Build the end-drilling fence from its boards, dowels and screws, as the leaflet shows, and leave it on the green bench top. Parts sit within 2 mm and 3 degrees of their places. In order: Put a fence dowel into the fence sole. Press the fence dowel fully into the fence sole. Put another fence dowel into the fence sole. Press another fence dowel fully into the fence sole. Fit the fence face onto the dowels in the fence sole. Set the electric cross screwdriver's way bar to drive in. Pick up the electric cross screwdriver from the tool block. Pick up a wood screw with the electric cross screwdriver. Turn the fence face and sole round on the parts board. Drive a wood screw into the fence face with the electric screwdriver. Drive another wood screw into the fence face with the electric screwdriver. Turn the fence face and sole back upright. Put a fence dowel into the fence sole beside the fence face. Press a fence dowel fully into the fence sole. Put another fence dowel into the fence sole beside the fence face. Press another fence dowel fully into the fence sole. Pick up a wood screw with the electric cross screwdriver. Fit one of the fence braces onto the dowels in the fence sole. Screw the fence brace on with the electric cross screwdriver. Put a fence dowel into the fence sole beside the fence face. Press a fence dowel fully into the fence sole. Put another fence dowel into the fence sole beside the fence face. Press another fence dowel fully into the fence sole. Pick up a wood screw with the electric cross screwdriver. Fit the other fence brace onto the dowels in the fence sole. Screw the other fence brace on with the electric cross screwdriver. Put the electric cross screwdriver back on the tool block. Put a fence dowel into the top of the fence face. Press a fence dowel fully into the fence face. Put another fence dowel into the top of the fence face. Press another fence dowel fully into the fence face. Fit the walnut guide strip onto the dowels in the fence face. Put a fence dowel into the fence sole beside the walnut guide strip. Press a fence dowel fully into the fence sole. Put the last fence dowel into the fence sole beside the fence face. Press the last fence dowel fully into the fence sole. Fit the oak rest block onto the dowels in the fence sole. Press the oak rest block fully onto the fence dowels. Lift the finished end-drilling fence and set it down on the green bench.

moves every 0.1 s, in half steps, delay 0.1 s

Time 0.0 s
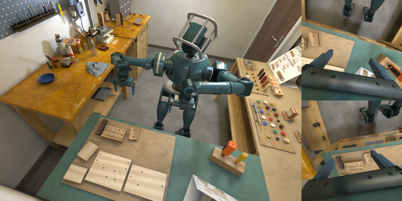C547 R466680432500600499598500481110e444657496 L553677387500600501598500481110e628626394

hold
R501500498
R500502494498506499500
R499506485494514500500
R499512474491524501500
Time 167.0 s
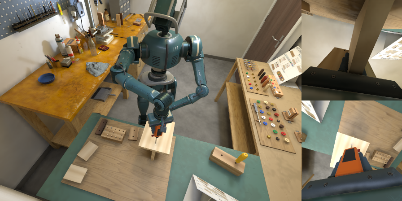C547 R519665350499600497404498471042e466621403 L524716373474498403597501474018e600678438

R498484499
R500462500
R501448503 L500502500
R502454501
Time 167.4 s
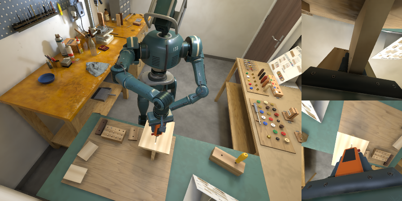C547 R519660350500600500404500473042e467619403 L523716373475498403597501475018e601678438

R500470500
hold
R500494500
hold
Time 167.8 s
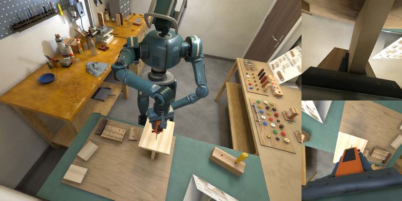C547 R519655350500600500404500473042e469616404 L523716372475498403597501475018e600678438

hold
hold
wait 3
R483492504494498500500 L499494502
R464484510490494498500 L499484502
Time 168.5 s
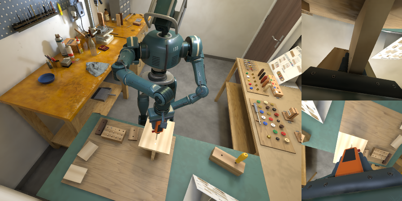C547 R519655350500600499404500473042e469616404 L524716372475498403597501475018e600678438

R435478520483488494500 L500472500
R414478529478482491500 L500464500
R401486535475480493500 L503470499495500502500
R397494536475480493500 L500480500497500507500
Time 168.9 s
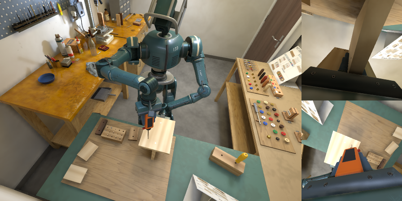C547 R503651354505599485407499463042e448616408 L524712373474501403597501474018e603676437

R399504536475480493500 L500484500500500522500
R399510535475480493500 L499482502505500538500e505504504
R404520534475480493500 L501476503509500550500
R413528533477482493500 L502472501510498557500
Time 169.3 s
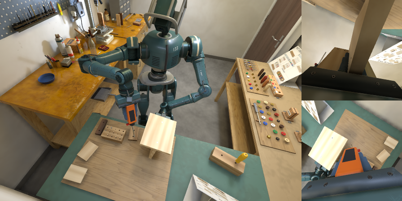C547 R479654362515593465414495449042e415623428 L524708373475500403593527476018e605676438

R435530525482488495500 L500478500511498562500
R459526517491492496500 L499484502511500562500e503516514
R482514508496496499500 L502488501511500562500e503514514
L502490501511500562500e503518516
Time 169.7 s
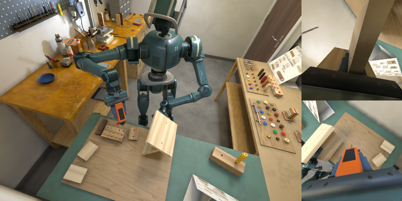C547 R469659366520589458417492444042e406627440 L524705373476501403575564482018e606679440

L501492503511500562500e501520520
L499494502511500562500e499520519
L499494502511500562500
L499496502511500560500
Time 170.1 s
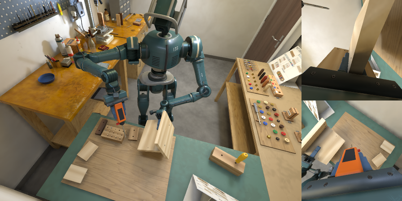C547 R469660366520589458417492444042e406627441 L524705372477501403537592492018e607683444

L499496502511500560500
L499496502511500562500e497516518
L499496502511500562500
L499496502511500562500
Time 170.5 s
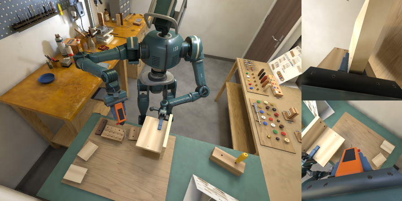C547 R469660366520589458417492444042e406627440 L524705373476502403492600504018e606687449

L501496503511500560500
L499496502511500560500e495514518
L499500502511500562500
L499504502511500562500
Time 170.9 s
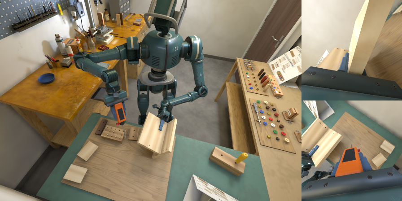C547 R469660366520589458417492444042e406627440 L523705373476503403449584515018e606691453

R499498502 L499510504511500560500e492518521
L499514504513500563500e491516518
L499524502513500563500
L499536502511500560500
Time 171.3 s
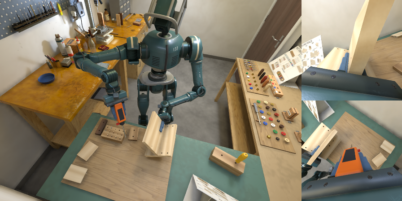C547 R469660366520589458417492444042e406627440 L523708373475503403416550523018e604695458

L499544502511500560500
L499548504511500556500e481514516
L499548502507500543500e482508508
L497544503504500529500e481506506
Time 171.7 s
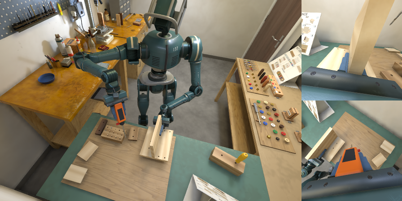C547 R469660366520589458417492444042e406627440 L523719373474503403404508526018e601698463

L499534502501500513500e484504503
L499522502e489502500
L502512501e493500497
L501506503
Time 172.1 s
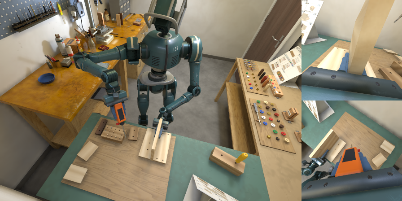C547 R469660366520589458417492444042e406627440 L523727373474503404403499526018e597699464

L502502501496500500500
hold
hold
hold
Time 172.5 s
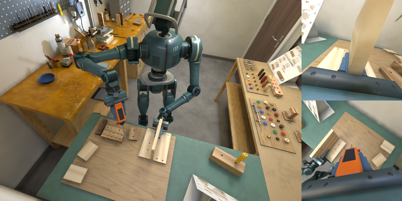C547 R469660366520589458417492444042e406627441 L523727373474504404403499526018e597699464

hold
hold
L501500503
hold
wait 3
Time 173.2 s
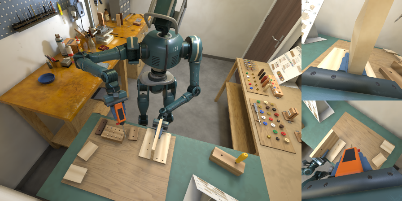C547 R469660366520589458417492444042e406627441 L523727373474503404404499526018e597699464

hold
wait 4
L502502501498500499528
L501500503
L503498508
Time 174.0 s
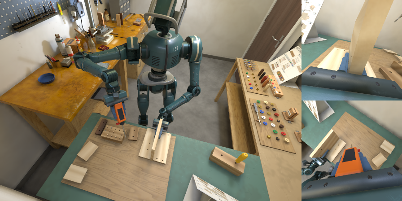C547 R469660366520589458417492444042e406627441 L523727373474503404404499526022e597699464

L505498515
L511500534
L513500556
L518500571e536508541
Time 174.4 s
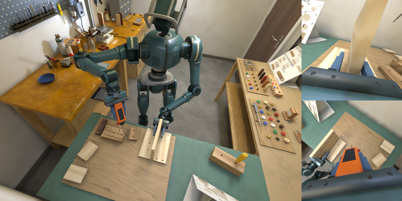C547 R469660366520589458417492444042e406627441 L524727377474502404404499526046e599700466

L522498577e539506543
L531494572e546502543
L541486561e553496540
L564470539e569482533
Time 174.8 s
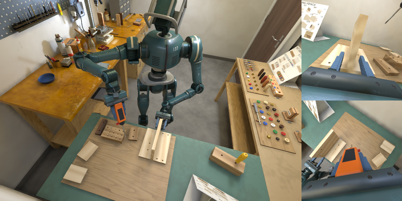C547 R469660366520589458417492444042e406627441 L529727392474503404404499526046e608701476

L582458520e582470527
L595452508e588458523
L600452506e590450523
L603452505e587442524
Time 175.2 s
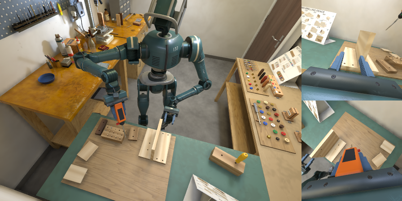C547 R469660366520589458417492444042e406627441 L546719398474503404404499526046e626695482

L605458506e582434527
L607462506e577428529
L607468506e570424531
L609472507e563420532
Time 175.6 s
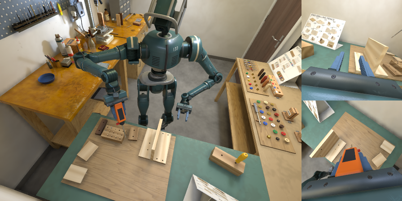C547 R469660366520589458417492444042e406627441 L569710399474503404404499526046e644681488

L611476506
L609480507
L602486507
L581490505
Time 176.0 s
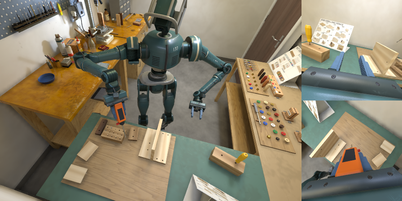C547 R469660366520589458417492444042e406627441 L595704401474503404404499526046e658660497

L555494502
L530498501
hold
hold
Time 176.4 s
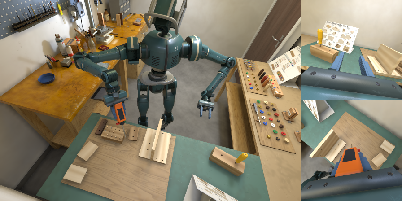C547 R469660366520589458417492444042e406627441 L605703401474503404403499526046e659655498

hold
B501499496
B505495485
B510489468
B515483453
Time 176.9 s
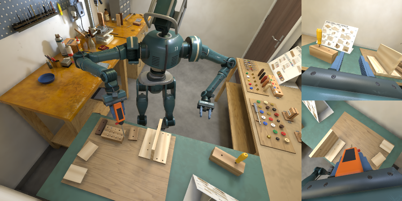C547 R466659366519589458417492446042e404627442 L603703399472502404404499528046e659655495

B518479441
B520477434
B521476431
B521477432
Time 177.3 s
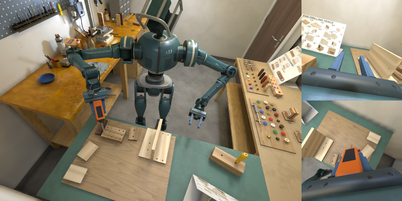C547 R437660370512589455409492460042e389627455 L578703380457503410410499543046e648655465

B519479438
B516482449
B511487463
B506493479
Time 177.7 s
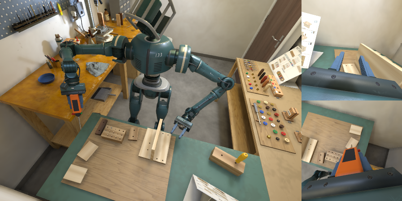C547 R406660379503589454403492478042e374627472 L546703363441503419419499559046e631656434

hold
hold
hold
hold
